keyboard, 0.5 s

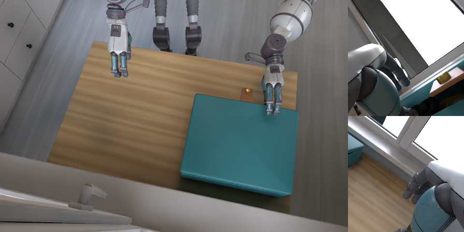R -217 865 560, -3 98 -18, -12 -18 -98, 65, tips 21 16 153, 30 101 155, 6 101 155. L 323 966 414, -2 61 -79, 9 79 60, 47, tips 21 -24 153, 30 -91 154, 6 -92 154. Camera 1873, -4 93 37, 100 4 0

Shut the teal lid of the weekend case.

L> d1 f3 w4 l1 x1
